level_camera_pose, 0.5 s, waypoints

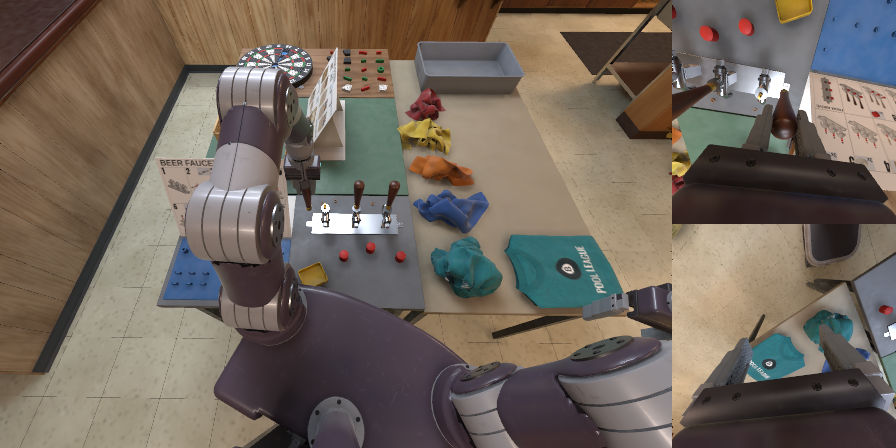R 553 562 96, 0 100 0, -91 0 42, 94. L -91 667 505, 0 100 0, -100 0 1, 33. Base. Head 25 60. Camera 922, 0 87 50, 100 0 0
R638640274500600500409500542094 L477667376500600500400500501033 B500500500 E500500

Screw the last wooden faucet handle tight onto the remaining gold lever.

L480665382500600500400500503029
